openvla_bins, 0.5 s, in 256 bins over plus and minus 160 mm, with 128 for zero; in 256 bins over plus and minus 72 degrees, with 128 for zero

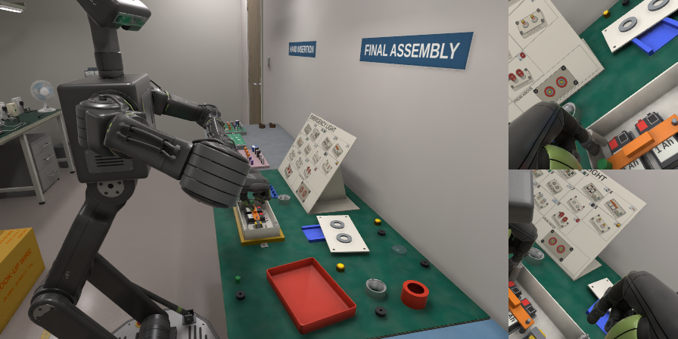R 10 102 934, 19 80 57, 81 -46 36, 13, tips 15 26 124, 15 66 125, 6 43 74, -10 40 66, -21 39 60. L -10 102 1121, 1 93 36, -98 7 -16, 11, tips 15 -29 125, 15 -65 125, 7 -44 70, -10 -40 63, -22 -40 57. Base. Camera 564, -1 -93 -37

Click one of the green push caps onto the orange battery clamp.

128 128 128 128 128 128 34 128 128 128 128 128 128 128 128 128 128 128 128 128 128 128 128 125 127 128 128 128 24 128 127 128 128 131 128 128 128 131 128 128 129 128 128 128 128 128 128
